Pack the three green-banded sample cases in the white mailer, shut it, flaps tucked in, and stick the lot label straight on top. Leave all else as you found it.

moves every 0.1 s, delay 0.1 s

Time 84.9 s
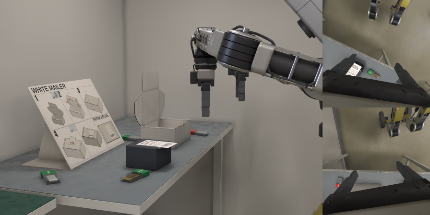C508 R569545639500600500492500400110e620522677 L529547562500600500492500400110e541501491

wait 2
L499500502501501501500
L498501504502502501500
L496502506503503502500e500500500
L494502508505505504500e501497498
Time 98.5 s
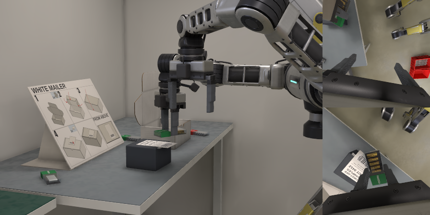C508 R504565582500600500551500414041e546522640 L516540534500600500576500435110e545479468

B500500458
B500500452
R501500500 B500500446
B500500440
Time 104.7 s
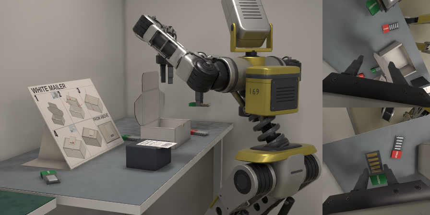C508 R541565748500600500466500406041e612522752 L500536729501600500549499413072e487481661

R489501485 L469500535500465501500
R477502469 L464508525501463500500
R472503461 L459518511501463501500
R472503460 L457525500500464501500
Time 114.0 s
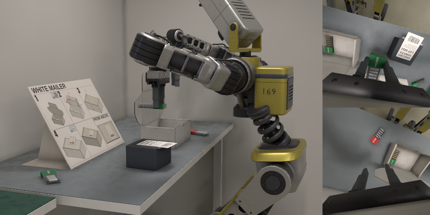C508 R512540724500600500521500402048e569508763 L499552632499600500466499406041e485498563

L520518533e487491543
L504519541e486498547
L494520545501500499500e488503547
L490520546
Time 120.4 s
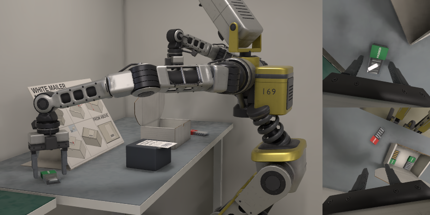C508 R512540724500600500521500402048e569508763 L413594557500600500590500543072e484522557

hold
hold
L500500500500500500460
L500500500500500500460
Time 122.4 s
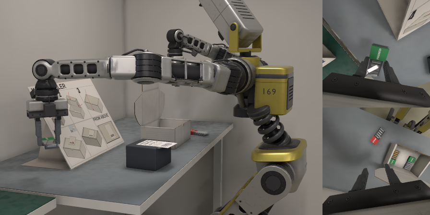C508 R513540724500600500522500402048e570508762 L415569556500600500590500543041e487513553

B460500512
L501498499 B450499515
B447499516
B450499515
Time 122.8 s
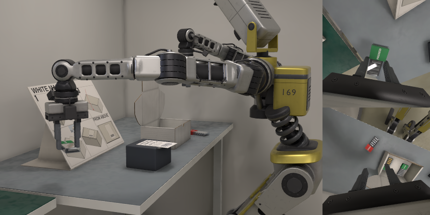C508 R528540712500600500526500403048e583508754 L437568541500600500588500547041e509513542

B460500512
B475500508
B491500503
hold
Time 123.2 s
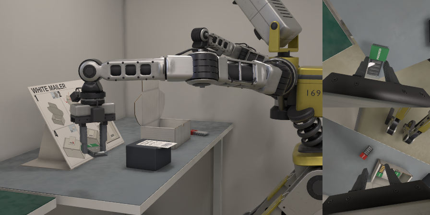C508 R538540706500600501528501404048e591508748 L451568532500600500587500549041e523513534

hold
hold
hold
hold
R490500508497515499488 L509500522500516500500
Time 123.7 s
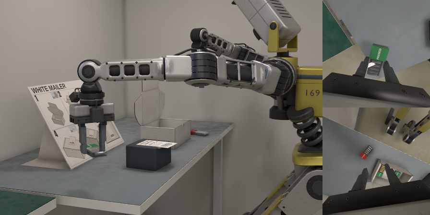C508 R537540706500600500528500404048e591508749 L450568533500600500587500549041e523513535

R481500516494530499500 L518500543500532500500
R478500519492536499500 L522499551500537500500
R477500519492536499500 L522499551500537499500
R477500519493536499500 L522500551500538499500
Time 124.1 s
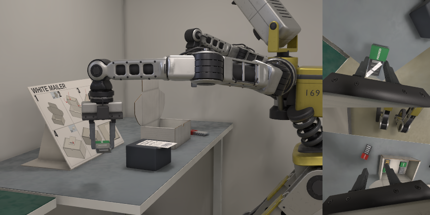C508 R529540712500600490485491402048e590509748 L458568550500600499600500507041e527512530

R477500519493536499500 L521500552501538499500
R476500519492535498500e496498497 L522499552501538499500e496494506
R476500519492535497500 L522500551501538500500
R477499519492535496500 L521500551501537500500
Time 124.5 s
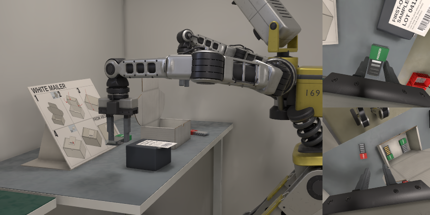C508 R519540721496598480436482425036e587509747 L467568573500600500587500451041e526510532

R477500518492535495500 L521500551500537499500
R477502518491534494500 L521500551500538500500
R479504517490534493500 L521500551500538500500e487492523
R483509514490534492500 L522500550500537500500
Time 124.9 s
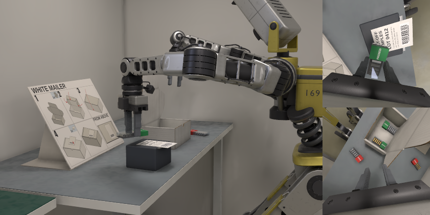C508 R508540728491595470406482471036e582509744 L476568595500600500546500411041e520508540

R486515511490533492500 L522499551501537499500
R489522508490533491500 L521500550501536499500
R492524505490531491500 L521500550500534500500
R496516502493519494500 L521500551500528500500
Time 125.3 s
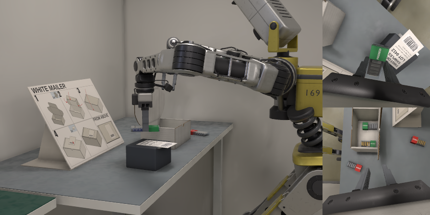C508 R503548733487591461403496523036e580514744 L485568618500600500492500400041e514507554

R499505501 L521500551500521500500e491494540
L518500551501511500500
L514499552
L511500553
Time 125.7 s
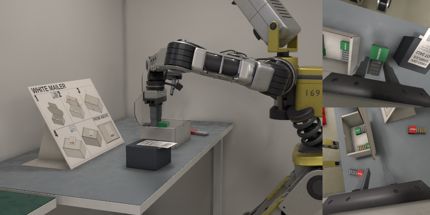C508 R502550733485590458406500533036e580515744 L493568640500600500467500406041e510505574

L509500554
R500500500 L508500554
L508501555
L508501555
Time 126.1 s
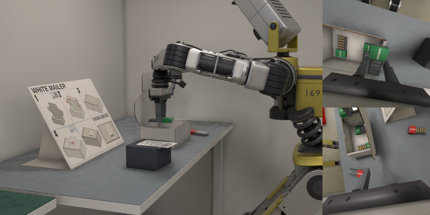C508 R502550733485590458406500533036e580515744 L497568664501600500467500406041e512507597

L507500550
L504499530
L501500510
hold
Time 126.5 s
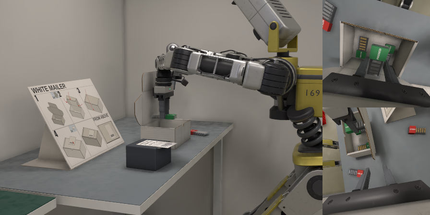C508 R502551733485590458406500533036e580515744 L500569681500600500467500406041e516510611

hold
hold
hold
L499499500
L498499500
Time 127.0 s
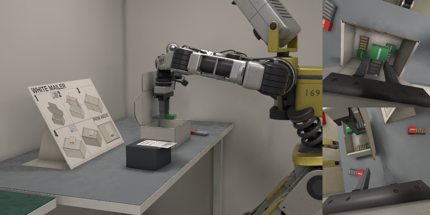C508 R502550733485590458406500533036e580515744 L499569681500600500467500406041e516510611

hold
hold
hold
L501520500500501500500
L501540500e498516503
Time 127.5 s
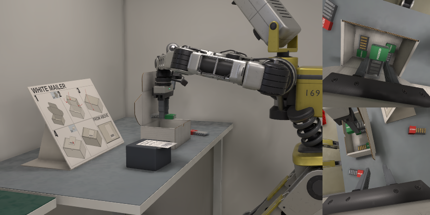C508 R502550733485590458406500533036e580515744 L499569681500600500467500406041e516511611

L501548500
L501544501
L500533500
L499520500
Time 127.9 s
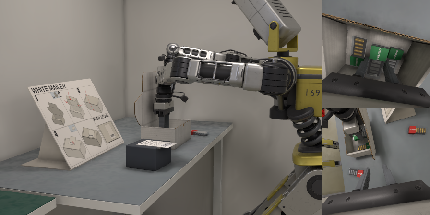C508 R502550733485590458406500533036e580515744 L499589681500600500466500406041e516520613

L500510500
L501505500500500500510
L500502500500500500507
L500500500
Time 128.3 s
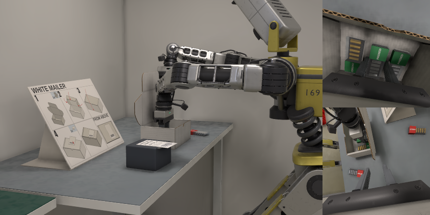C508 R502550733485590458406500533036e580515744 L499593681500600500466500406051e516522613

hold
L500496500
L500477500
L500455500
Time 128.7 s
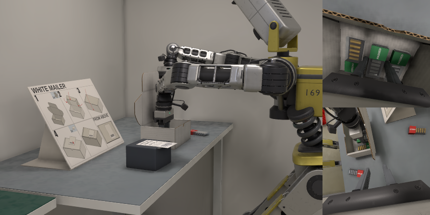C508 R502550733485590458406500533036e580515744 L499592681500600500466500406048e516519613

L500445500
L502447503502497500466
L508452515508488500500
L514455526514478499500
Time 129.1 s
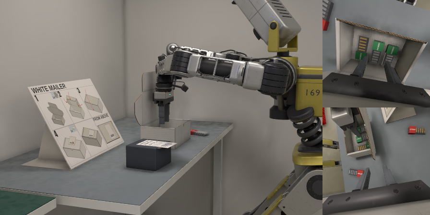C508 R502550733485590458406500533036e580515744 L500569683500600504470503405024e516508611

L517458534519472499500
L518460537521469499500
L519461537522469498500e507477498
L519460537523469497500
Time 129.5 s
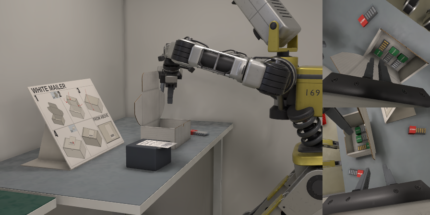C508 R502550733485590458406500533036e580515744 L507550698493595530512531406014e519499609

L518459537523470494500
L518459537524471491500
L517460535526473490500
L512463529527474488500
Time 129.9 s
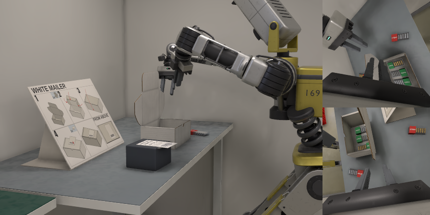C508 R502550733485590458406500533036e580515744 L515532714482580557553557437014e523490611

L498471514527476485500
R499501498 L482480498527478484500
R497504490 L468488482528482481500
R495507482500501500500 L461493473529485479500
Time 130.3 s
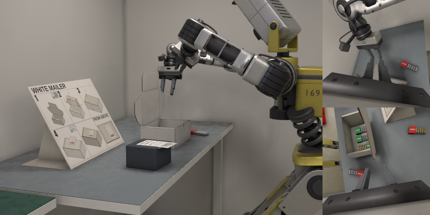C508 R502551732485590458406500533036e580515744 L512521718473557577580558485014e520488601

R493508479 L457496469529487478500
R494508480500501500464 L458496469529489477500
R497505487 L457495468530490477500
L459496469528490479500
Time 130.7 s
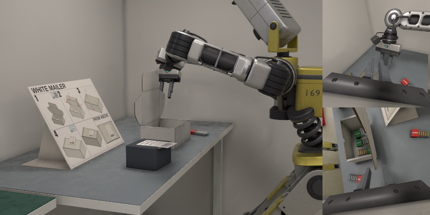C508 R499554724485590459406500534003e579517743 L494519704471528592594527521014e509508579

L475502474520492484500
L494507481512495491500
L509506488506497496500
L514508491
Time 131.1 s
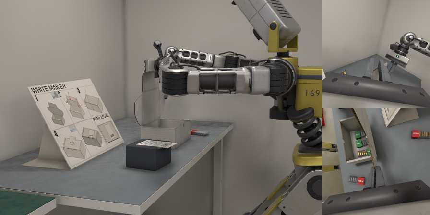C508 R499554723484590459406499534002e579517743 L487518694467509594594501533014e508527571

L509509495
hold
L499505500e500502498
Re498496499
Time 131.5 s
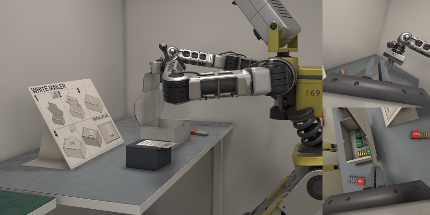C508 R499554724484590459406499534002e579517743 L491520692466509594594501534014e508529570

hold
hold
L510508497
L520514493
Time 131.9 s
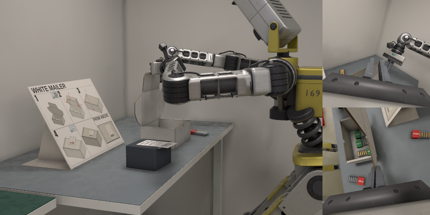C508 R499554724484590459406499534002e579516743 L491520692466508594594500535014e509530569

L523522492e505528496
L519529493498500499500e508538497
L514537495e511542499
L508541498e514543500
